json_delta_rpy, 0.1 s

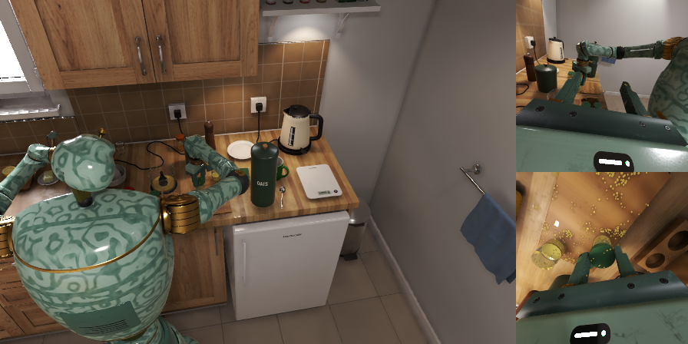R 521 -305 73, 1 0 -100, -74 67 -1, 43. L 492 85 300, -17 -99 1, -99 17 1, 70. Base. Camera -711 -297 1215, 73 -16 -67, -20 -98 2

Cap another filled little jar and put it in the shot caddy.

{"right": {"position": {"x": 0.3, "y": 0.6, "z": -0.2}, "rotation": {"roll": -0.3, "pitch": -0.1, "yaw": -11.5}, "grip": 0.30}}
